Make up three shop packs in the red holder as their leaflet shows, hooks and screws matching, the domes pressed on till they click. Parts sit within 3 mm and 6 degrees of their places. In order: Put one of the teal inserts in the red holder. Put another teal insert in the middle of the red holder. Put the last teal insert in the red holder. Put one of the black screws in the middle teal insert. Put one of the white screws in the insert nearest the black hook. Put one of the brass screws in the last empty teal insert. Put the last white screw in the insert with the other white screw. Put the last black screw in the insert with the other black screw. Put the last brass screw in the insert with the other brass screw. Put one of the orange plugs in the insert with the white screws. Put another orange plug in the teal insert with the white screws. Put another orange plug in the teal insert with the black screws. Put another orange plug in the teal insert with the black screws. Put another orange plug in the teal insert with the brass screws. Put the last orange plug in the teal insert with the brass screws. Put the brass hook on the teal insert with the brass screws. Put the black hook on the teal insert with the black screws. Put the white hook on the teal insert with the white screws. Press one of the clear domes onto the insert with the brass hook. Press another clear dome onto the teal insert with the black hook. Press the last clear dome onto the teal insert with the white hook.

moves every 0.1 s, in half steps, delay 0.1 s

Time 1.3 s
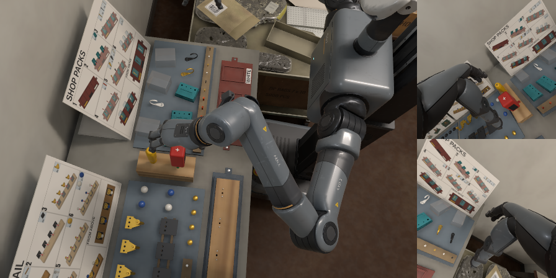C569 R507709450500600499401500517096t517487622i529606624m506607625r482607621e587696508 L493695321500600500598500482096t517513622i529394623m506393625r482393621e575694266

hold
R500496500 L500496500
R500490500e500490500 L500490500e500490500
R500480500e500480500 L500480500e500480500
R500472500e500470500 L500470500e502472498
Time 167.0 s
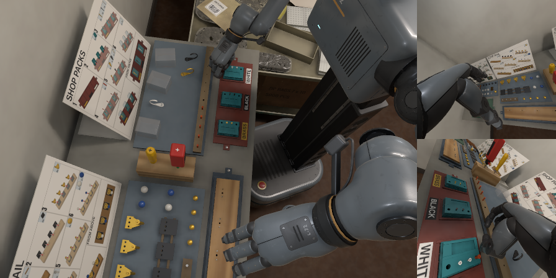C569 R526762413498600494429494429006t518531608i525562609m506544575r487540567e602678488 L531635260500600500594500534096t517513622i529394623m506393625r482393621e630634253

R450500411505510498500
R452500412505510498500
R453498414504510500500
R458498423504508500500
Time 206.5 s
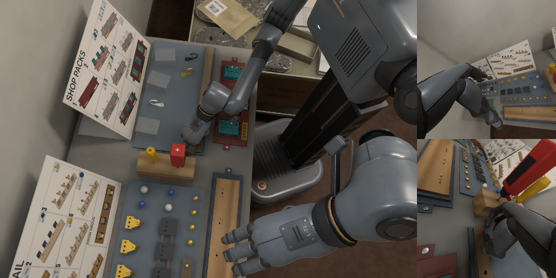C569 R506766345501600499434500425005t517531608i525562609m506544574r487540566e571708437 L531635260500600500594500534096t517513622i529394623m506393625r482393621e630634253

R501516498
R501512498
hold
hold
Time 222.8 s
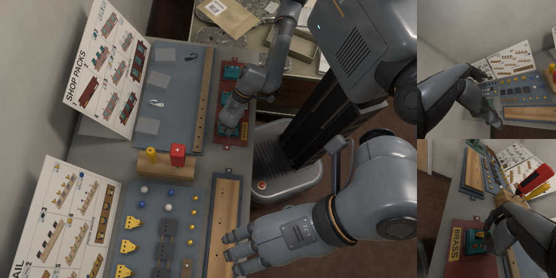C569 R536762361501600501441502419000t517536607i524553609m506544568r487541560e585703461 L531635260500600500594500534096t517513622i529394623m506393625r482393621e630634253

Ri501509500m500500504r500499504
Rm500500505r500499505
Rm500500504
R500498500t501500501m500500503r500500503
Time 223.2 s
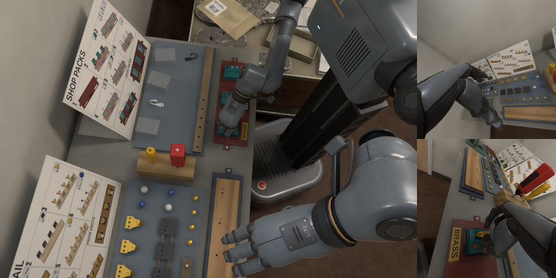C569 R536763361501600501441502419005t517531607i525562609m506544573r487540564e585703461 L531635259500600500594500534096t517513622i529394623m506393625r482393621e630634253

R501486503t501500501
R500472506
R500466517
R499468525
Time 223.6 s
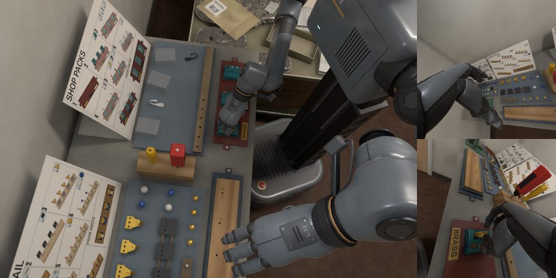C569 R535758362501600501441502419006t517531608i525562609m506544575r487540567e586702464 L531635259500600500594500534096t517513622i529394623m506393625r482393621e630634253

R499478521
R500490511
R500496504
hold
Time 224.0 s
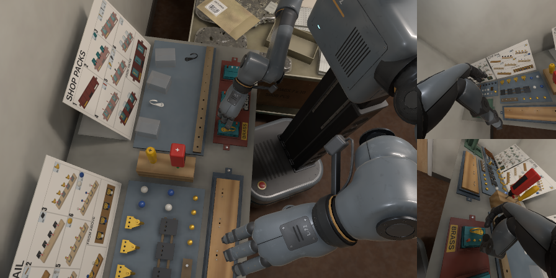C569 R535754366501600501441502419006t517531608i525562609m506544575r487540567e586700466 L531635260500600500594500534096t517513622i529394623m506393625r482393621e630634253

hold
hold
R499500502
hold
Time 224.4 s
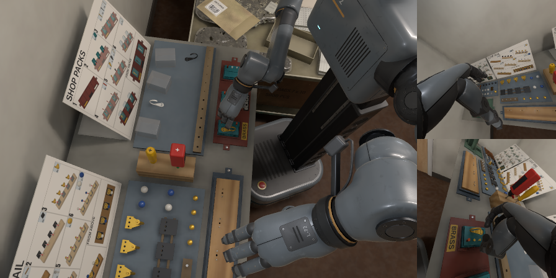C569 R535754366501600501441502419006t517531608i525562609m506544575r487540567e586700467 L531635260500600500594500534096t517513622i529394623m506393625r482393621e630634253

hold
hold
R497488507500498500500
R490480522
R477488551500494500500
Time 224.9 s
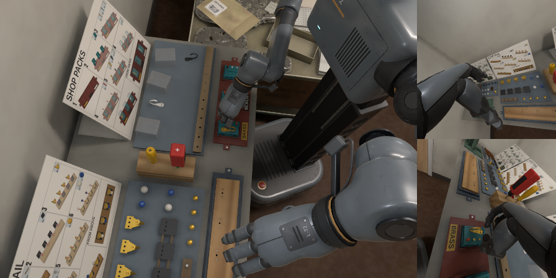C569 R535753367501600501442502419006t517531608i525562609m506544575r487540567e585699469 L531635259500600500594500534096t517513622i529394623m506393625r482393621e630634253

R464500578500492500500
R455506592498490499500e468434575
R454508596498490499500e464424574
R454506594500490500500
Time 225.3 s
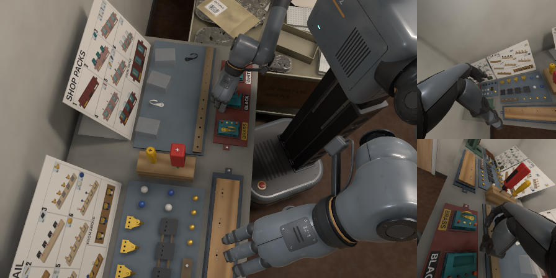C569 R526753384501600501447501415006t517531608i525562609m506544575r487540567e579685484 L531635260500600500594500534096t517513622i529394623m506393625r482393621e630634253

R456506595500490500500
R456506595500490500500
R456506595498490499500
R454506596498490499500
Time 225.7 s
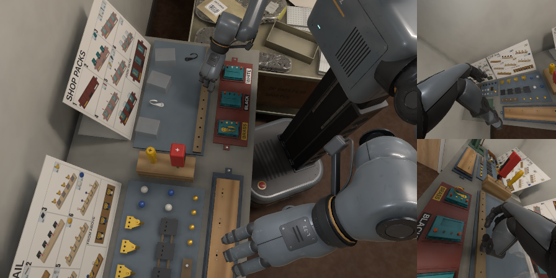C569 R517754405501600500454501411006t517531608i525562609m506544575r487540567e570665496 L531635259500600500594500534096t517513622i529394623m506393625r482393621e630634253

R454506594500492500500
R461506582500492500500
R467504567500494500500
R471504562500494500500
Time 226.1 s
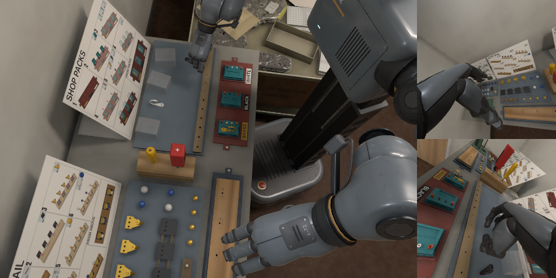C569 R508756425501600500460500408006t517531608i525562609m506544575r487540567e558646498 L531635260500600500594500534096t517513622i529394623m506393625r482393621e630634253

R475504557
R475502548502498501500
R483502541501496498500e504502501
R485502539501494498500e517518506
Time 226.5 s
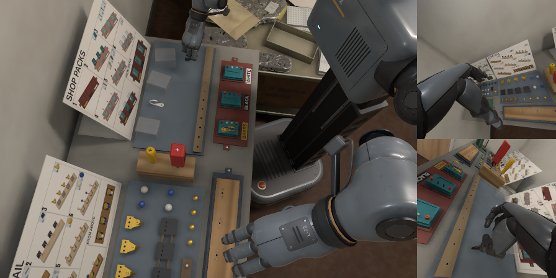C569 R502757436500600500463500407006t517531608i525562609m506544575r487540567e552639496 L531635259500600500594500534096t517513622i529394623m506393625r482393621e630634253

R486502537
R485502535500496500500
R490504522
R495508509
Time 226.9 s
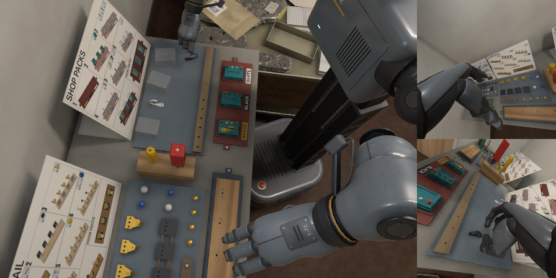C569 R499757444500600500466500406006t517531608i525562609m506544575r487540567e555642497 L531635260500600500594500534096t517513622i529394623m506393625r482393621e630634253

R499506504
hold
hold
hold
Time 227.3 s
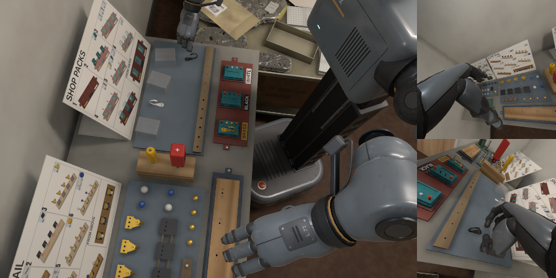C569 R498758445500600500466500406006t517531608i525562609m506544575r487540567e555643497 L531635260500600500594500534096t517513622i529394623m506393625r482393621e630634253

hold
R504508489
R508518478498498499500
R511528476
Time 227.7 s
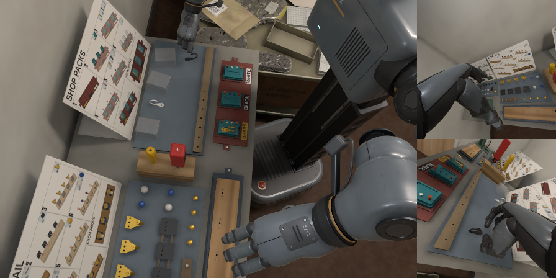C569 R499760442501600499467499406006t517531608i525562609m506544575r487540567e554645497 L531635260500600500594500534096t517513622i529394623m506393625r482393621e630634253

R509534482
R503530491
R501520496
R502510501
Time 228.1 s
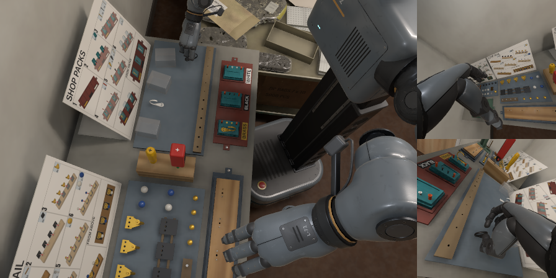C569 R501767440501600499467499405006t517531608i525562609m506544575r487540567e554651495 L531635260500600500594500534096t517513622i529394623m506393625r482393621e630634253

hold
R500500500
Rt500503500i500497500
Rt500505500i500495500
hold
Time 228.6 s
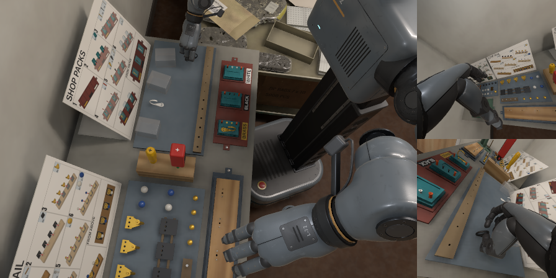C569 R501767440501600499467499405002t518533608i525560609m506544575r487540567e554651495 L531635260500600500594500534096t517513622i529394623m506393625r482393621e630634253

Rt500503500i500495500
Rt500502500i500495500
Rt500503500i500495500
Rt500503500i500495500
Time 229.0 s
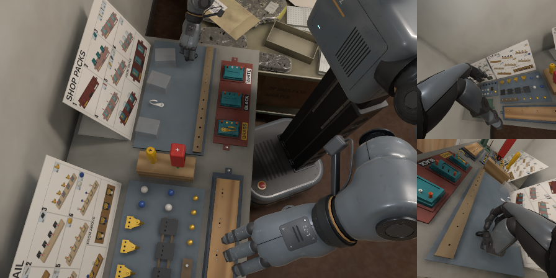C569 R501767440501600499467499405000t518536608i525555609m506544575r487540567e554651495 L531635260500600500594500534096t517513622i529394623m506393625r482393621e630634253

Rt500504500
Rt500500499i500499499
Rt500502498i500498498m500500499r500500499
Rt501503497i500497497m500500497r500500497
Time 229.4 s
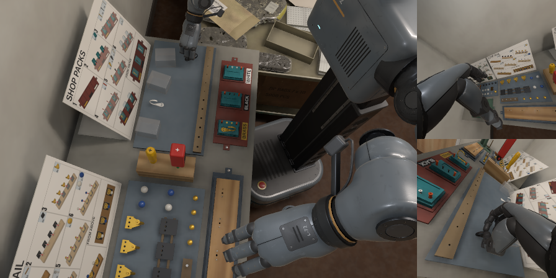C569 R501767440501600499467499405000t517538608i524552609m506544575r487540567e554651495 L531635260500600500594500534096t517513622i529394623m506393625r482393621e630634253

Rt501504498
Rm500500497r500500497
Rm500500497r500500497
Rm500500497r500500497
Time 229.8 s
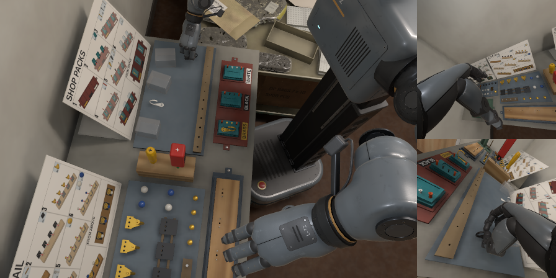C569 R501767440501600499467499405000t517539607i524552608m506544571r487540563e554651495 L531635260500600500594500534096t517513622i529394623m506393625r482393621e630634253

R501498498i500496498m500500497
R501486498m500500497r500501498
R505472493
R519470477498504499500
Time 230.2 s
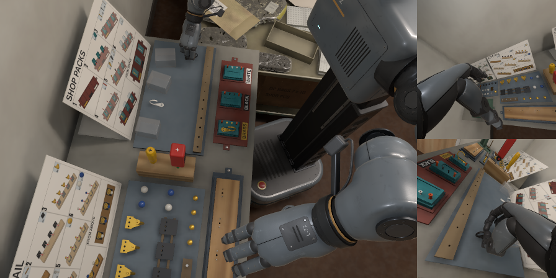C569 R501765439501600499467499406000t517539607i524552609m506544567r487541560e554648496 L531635260500600500594500534096t517513622i529394623m506393625r482393621e630634253

R534476459496508499500
R534486459496508499500
R528492466497506501500
R528496466496504500500
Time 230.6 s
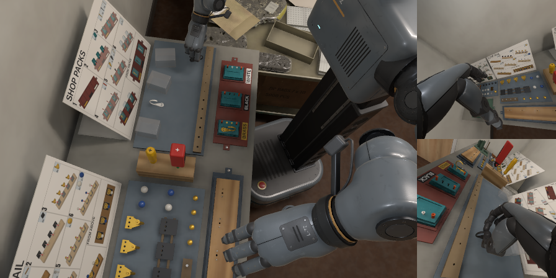C569 R507760432501600497463498407000t517539607i524552609m506544567r487541560e553643496 L531635259500600500594500534096t517513622i529394623m506393625r482393621e630634253

R530496464494504498500
R529496468496506499500e543538510
R540494449496508500500
R556492429493510502500
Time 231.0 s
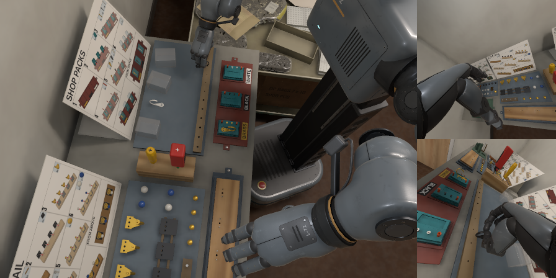C569 R513759424502600494459495409000t517539607i524552609m506544567r487541560e564652499 L531635260500600500594500534096t517513622i529394623m506393625r482393621e630634253

R562488425493514502500
R565488424493514502500
R564488421493514502500t501502500r500501499
R562490421494514500500m500500499
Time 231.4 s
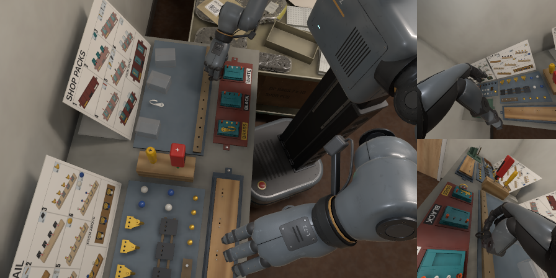C569 R527757407500599489450490414000t517539607i524552609m506544567r487541560e589671494 L531635260500600500594500534096t517513622i529394623m506393625r482393621e630634253

R556494429494512500500t501501500i500498498
R548502439493510502500m500500501r500500501
R532514461496506500500t500501500m500500502r500499502
R515522482
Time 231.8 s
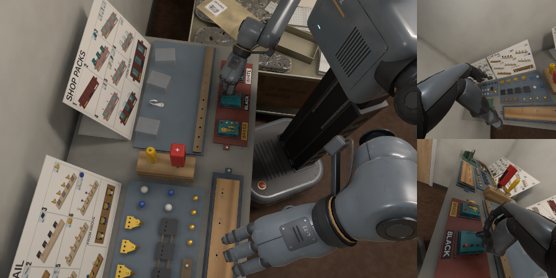C569 R539757392499599484442487420000t517538607i524552609m506544567r487542560e605682484 L531635259500600500594500534096t517513622i529394623m506393625r482393621e630634253

R504518495498500499500
R499510502
R499504502
R500502500
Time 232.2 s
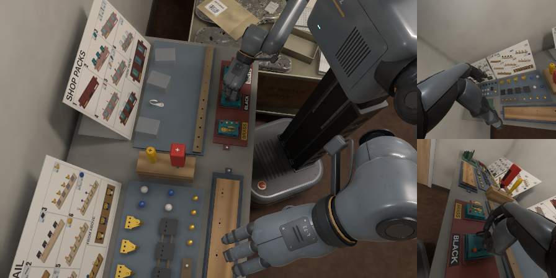C569 R539759391499599483442486420000t517538607i524552609m506544568r487541561e606683483 L531635260500600500594500534096t517513622i529394623m506393625r482393621e630634253

hold
hold
hold
hold
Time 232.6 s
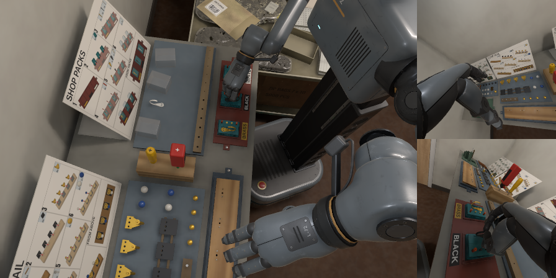C569 R539759391499599483442486420000t517538607i524552609m506544568r487541561e605683483 L531635259500600500594500534096t517513622i529394623m506393625r482393621e630634253

hold
hold
R500506504503496503500
R500510506505492504500
R498510506
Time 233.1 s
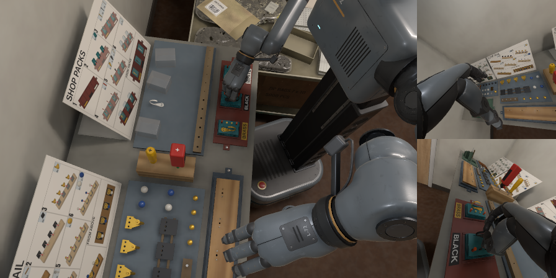C569 R539760392498599485444487419000t517538607i524552609m506544568r487541561e604683483 L531635259500600500594500534096t517513622i529394623m506393625r482393621e630634253

R497508501
R500506500
R502502501
R503500503502500501500
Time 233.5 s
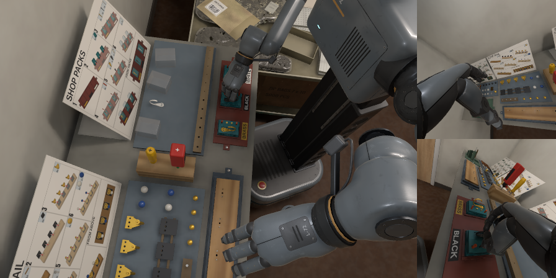C569 R539762392498599485445487418000t517538607i524552609m506544568r487541561e604683483 L531635260500600500594500534096t517513622i529394623m506393625r482393621e630634253

R502500505506500500500
R500502500515500499500
R498502493522500498500
R498504489520500497500
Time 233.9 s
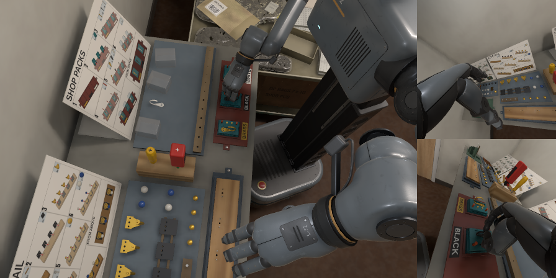C569 R539762393498600494445494417000t517538607i524552609m506544568r487541561e604686481 L531635260500600500594500534096t517513622i529394623m506393625r482393621e630634253

R497504490516500497500i500498499m500500501
R500502496t500501500i500499500m500500501
Rt500499500i500501500m500500499
Rt500498500i500502500m500500499
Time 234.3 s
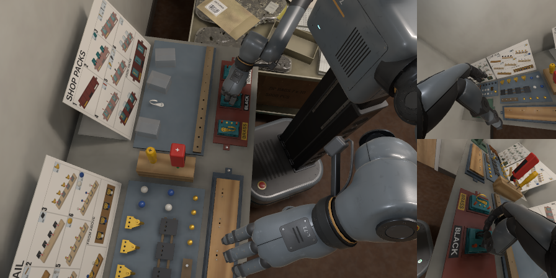C569 R539763391500600503445503417000t517538607i524552609m506544569r487541561e604689478 L531635259500600500594500534096t517513622i529394623m506393625r482393621e630634253

Rt500497500i500503500
Rt500497500i500503500
Rt500494500i501507500m500500503r500500502
Ri501507500m500500505r500499504
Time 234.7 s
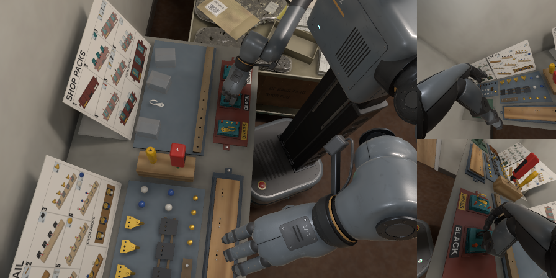C569 R539763391500600503445502417000t517534607i525557609m506544568r487541561e604689478 L531635259500600500594500534096t517513622i529394623m506393625r482393621e630634253

Rm500500505r500499504
Rm500500504r500499504
R500498500
R499484502
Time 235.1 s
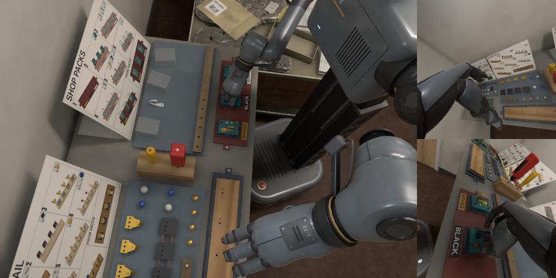C569 R539763391500600503445502417005t517531607i525562609m506544574r487540566e604689478 L531635260500600500594500534096t517513622i529394623m506393625r482393621e630634253

R500472506m500500501
R498468516
R499470525
R499478521
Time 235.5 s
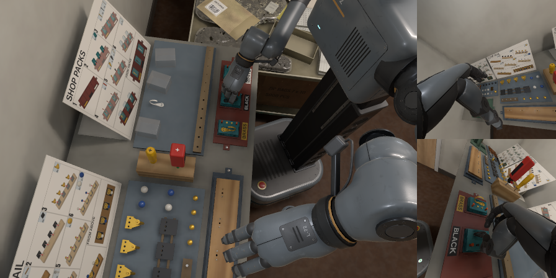C569 R539757394500600503445502417006t517531607i525562609m506544575r487540566e604685482 L531635259500600500594500534096t517513622i529394623m506393625r482393621e630634253

R498490512
R498496506
hold
hold
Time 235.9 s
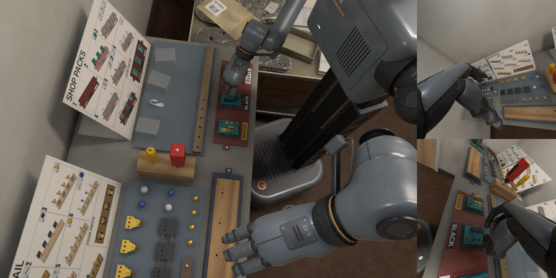C569 R538755396500600503445502417006t517531607i525562609m506544575r487540566e603683484 L531635260500600500594500534096t517513622i529394623m506393625r482393621e630634253

R502500501
hold
hold
hold
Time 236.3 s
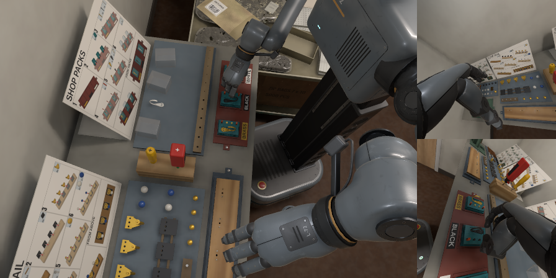C569 R539755396500600503445502417006t517531607i525562609m506544575r487540566e604683484 L531635260500600500594500534096t517513622i529394623m506393625r482393621e630634253

R490488498
R475480499
R443488498
R413502498
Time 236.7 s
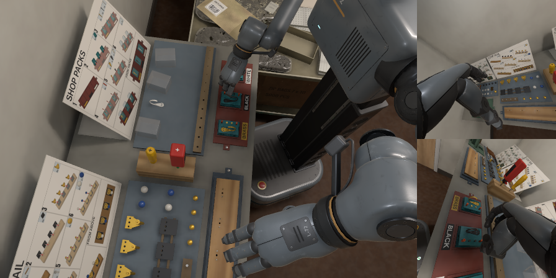C569 R532752396500600503445502417006t517531607i525562609m506544575r487540566e598684484 L532635259500600500594500534096t517513622i529394623m506393625r482393621e630634253

R397508496498498499500
R393508496
R393506496
R396506498
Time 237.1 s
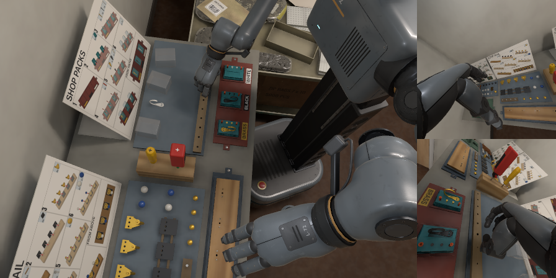C569 R509754395501600502446502416006t517531607i525562609m506544575r487540566e578688482 L531635260500600500594500534096t517513622i529394623m506393625r482393621e630634253

R396506498497500501500
R394506497e428508471
R394506497
R397506496497500501500
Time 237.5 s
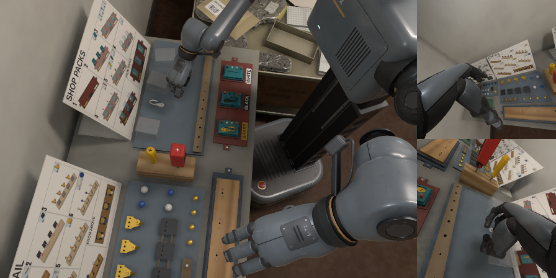C569 R486756394501600501446501416006t517531607i525562609m506544575r487540566e560689475 L531635260500600500594500534096t517513622i529394623m506393625r482393621e630634253

R401506495
R412504497
R432502498
R456502498
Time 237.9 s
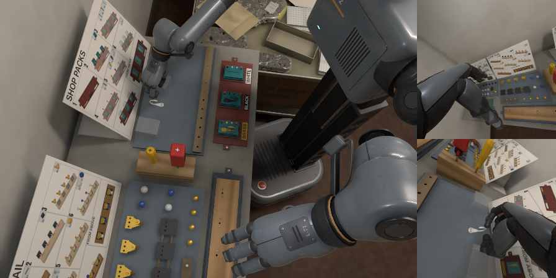C569 R466758393501600500446500416006t517531607i525562609m506544575r487540566e547688467 L531635259500600500594500534096t517513622i529394623m506393625r482393621e630634253

R477504500
R491506501
hold
hold
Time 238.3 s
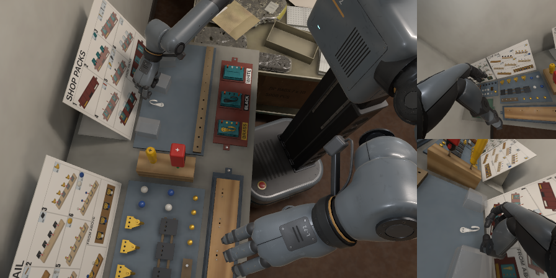C569 R464758393501600500446500416006t517531607i525562609m506544575r487540566e545688465 L531635260500600500594500534096t517513622i529394623m506393625r482393621e630634253

hold
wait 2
R502508488498502499500
R505516474
R507526470500502500500
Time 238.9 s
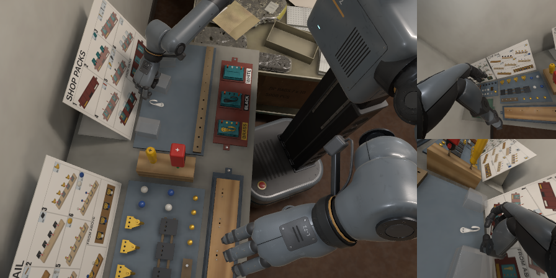C569 R464760391501600499446500416006t517531607i525562609m506544575r487540566e545689463 L531635260500600500594500534096t517513622i529394623m506393625r482393621e630634253

R505532476
R501528485500502500500
R500520496
R500512500
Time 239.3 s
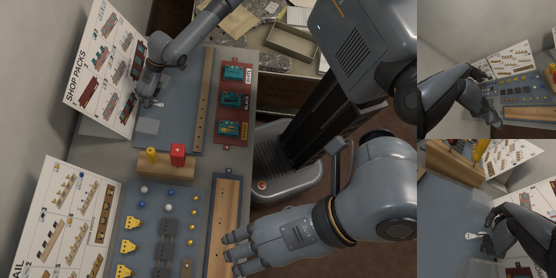C569 R465766387501600499445500417006t517531607i525562609m506544575r487540566e545692459 L531635259500600500594500534096t517513622i529394623m506393625r482393621e630634253

hold
hold
Rt500503500i500498500
Rt500505500i499495500
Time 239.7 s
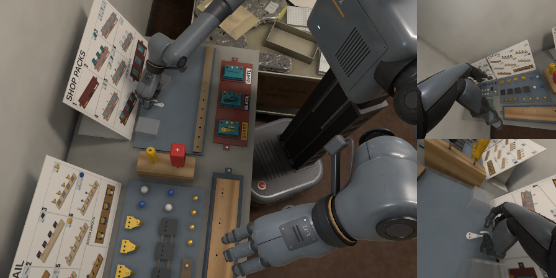C569 R465767387501600499445500417005t517531607i525562609m506544575r487540566e545692459 L531635260500600500594500534096t517513622i529394623m506393625r482393621e630634253

hold
Rt500503500i499495500
Rt500502500i499495500
Rt500503500i499495500
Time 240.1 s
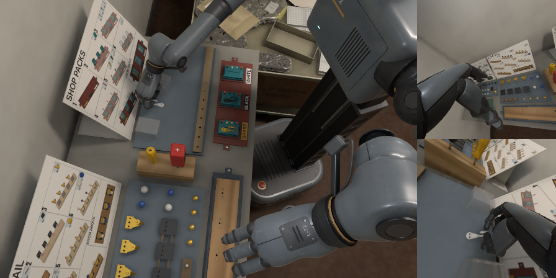C569 R465767387501600499445500417000t517536607i525555609m506544575r487540566e545692459 L531635260500600500594500534096t517513622i529394623m506393625r482393621e630634253

Rt500503500i499495500
Rt500504500
Rt500499500i500499500
Rt501502499i500498498m500500499r500501499
Rt501503498i500497497m500500497r500500497
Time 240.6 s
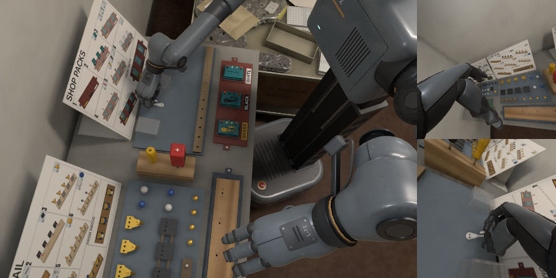C569 R465767387501600499445500417000t517537608i524552609m506544575r487540566e545692459 L531635259500600500594500534096t517513622i529394623m506393625r482393621e630634253

Rt501504498i500496497
Ri500496498m500500497r500500497
Rm500500497r500500497
Rm500500497r500500497
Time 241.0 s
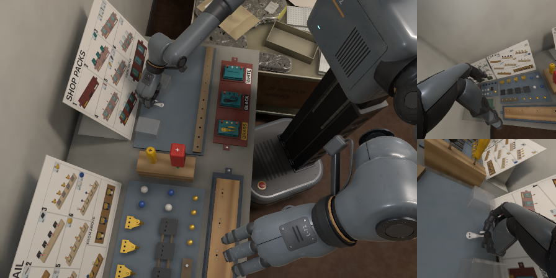C569 R465767387501600499445500417000t517538607i524551609m506544571r487540563e545692459 L531635260500600500594500534096t517513622i529394623m506393625r482393621e630634253

R500496500m500500497r500501497
R500484500
R499470502m500500498
R500458500
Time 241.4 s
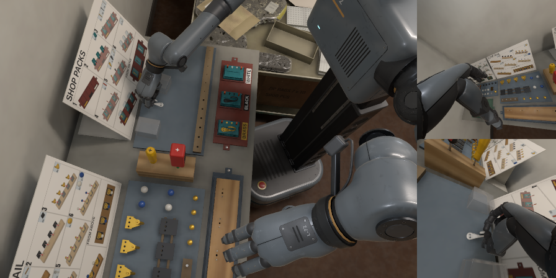C569 R465764387501600499445500417000t517538607i524551609m506544568r487541560e545691460 L531635259500600500594500534096t517513622i529394623m506393625r482393621e630634253

R502452501
R505452504
R508456507500504500500
R510472512500516500500
